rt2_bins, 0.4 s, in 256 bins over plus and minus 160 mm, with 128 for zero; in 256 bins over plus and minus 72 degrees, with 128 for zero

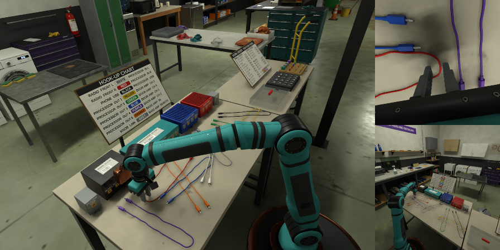R 753 209 26, 0 0 -100, 23 97 0, 22. Base. Camera 362 739 815, 27 -78 -57, -96 -29 -5

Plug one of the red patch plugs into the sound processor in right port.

0 116 99 171 128 127 110 204 128 128 128
